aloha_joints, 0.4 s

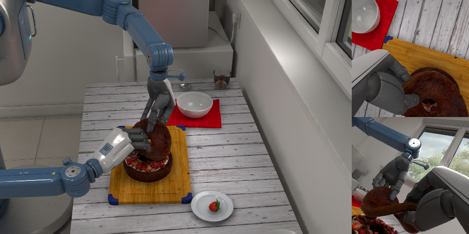R joints -24 36 23 109 -46 45 91, 585 -431 156, 67 53 -52, 41 32 85, 9, tips 21 50 177, 30 80 178, 6 81 178, -18 74 173, -39 77 155. L joints 79 -8 -88 66 83 -86 125, 642 -328 149, -43 -51 -74, -47 -58 67, 9, tips 21 -50 177, 30 -80 179, 6 -81 178, -18 -74 173, -39 -76 155. Torso joints 403. Camera 567 -1673 1145, 10 81 -57, 99 -11 1
[1.374, -0.146, -1.529, 1.155, 1.440, -1.509, 2.174, 0.07, 0.021, -0.050, 0.177, 0.030, -0.080, 0.179, 0.006, -0.081, 0.178, -0.018, -0.074, 0.173, -0.039, -0.076, 0.155, -0.412, 0.636, 0.403, 1.895, -0.795, 0.779, 1.585, 0.06, 0.021, 0.050, 0.177, 0.030, 0.080, 0.178, 0.006, 0.081, 0.178, -0.018, 0.074, 0.173, -0.039, 0.077, 0.155, 0.403]

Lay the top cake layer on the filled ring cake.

[1.338, -0.149, -1.545, 1.140, 1.408, -1.479, 2.168, 0.00, 0.021, -0.053, 0.176, 0.029, -0.078, 0.178, 0.006, -0.080, 0.178, -0.018, -0.074, 0.173, -0.039, -0.077, 0.155, -0.396, 0.607, 0.377, 1.838, -0.793, 0.807, 1.526, 0.03, 0.021, 0.054, 0.176, 0.030, 0.078, 0.178, 0.006, 0.080, 0.178, -0.018, 0.075, 0.173, -0.039, 0.077, 0.155, 0.403]
